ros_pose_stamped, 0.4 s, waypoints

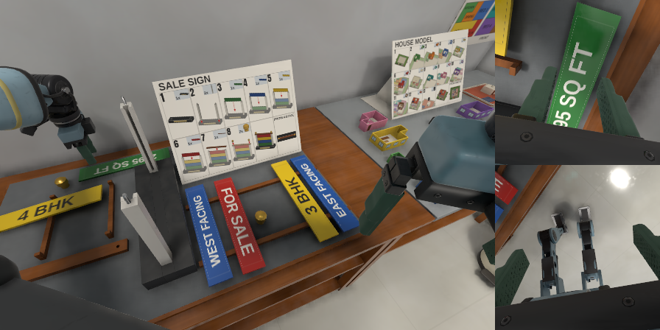R 341 -131 345, 0 1 -100, 0 -100 -1, 110. L 547 604 89, -1 0 -100, 76 65 -1, 43. Base. Head 15 46. Camera 188 21 560, 67 18 -72, 26 -97 0
right_pose: {position: {x: 0.3409, y: -0.1307, z: 0.3450}, orientation: {x: -1.000, y: 0.001, z: -0.002, w: 0.003}}
right_gripper: {position: 0.1100}
left_pose: {position: {x: 0.5469, y: 0.6043, z: 0.0887}, orientation: {x: -0.421, y: -0.907, z: 0.002, w: 0.007}}
left_gripper: {position: 0.0434}
base: {forward: 0.0000, left: 0.0000, turn_left: 0.000}
head: {pan: 0.262, tilt: 0.803}

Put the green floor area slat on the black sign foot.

right_pose: {position: {x: 0.3411, y: -0.1309, z: 0.3448}, orientation: {x: -1.000, y: 0.001, z: -0.001, w: 0.001}}
left_pose: {position: {x: 0.5485, y: 0.6117, z: 0.0711}, orientation: {x: -0.428, y: -0.904, z: 0.001, w: 0.005}}
left_gripper: {position: 0.0752}
base: {forward: 0.0003, left: 0.0000, turn_left: 0.000}
head: {pan: 0.249, tilt: 0.801}
